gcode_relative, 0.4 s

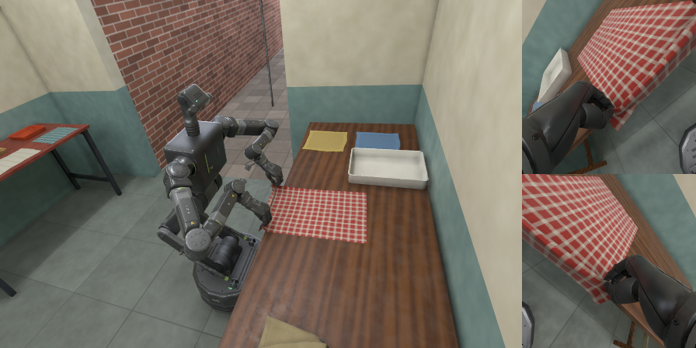R 358 -142 37, 1 -9 -100, 99 17 0, 0, tips 17 51 119, 21 62 126, 4 56 124, -12 53 122, -28 56 109. L 339 133 38, 1 8 -100, -99 17 0, 0, tips 15 -51 120, 19 -60 126, 3 -54 124, -13 -51 122, -28 -53 109. Base. Camera 766 -1006 986, -33 75 -58, 94 31 -13

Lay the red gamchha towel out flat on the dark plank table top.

T1 G91 G1 X-2.6 Y0.0 Z0.2 A0.0 B0.0 C0.0 S1.4
T1 M100 (thumb) -3.8 -33.1 14.3
T1 M100 (index) 1.1 20.0 7.2
T1 M100 (middle) -0.6 13.0 4.1
T1 M100 (ring) 0.0 8.1 -1.0
T1 M100 (little) 0.0 6.1 0.0
T2 M100 (thumb) -4.4 34.7 15.3
T2 M100 (index) 1.4 -21.8 7.1
T2 M100 (middle) -0.3 -13.7 4.1
T2 M100 (ring) 0.0 -7.2 -1.0
T2 M100 (little) -1.1 -10.2 0.0
